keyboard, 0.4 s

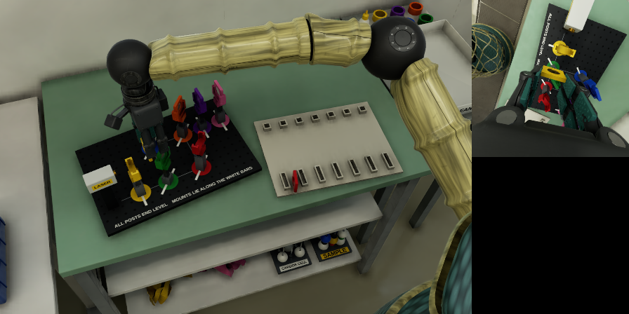R -196 833 642, 1 100 0, -47 1 89, 40. Camera 1849, -1 81 58, 100 1 0

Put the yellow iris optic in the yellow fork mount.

> a37 f25 s7 e1 x4
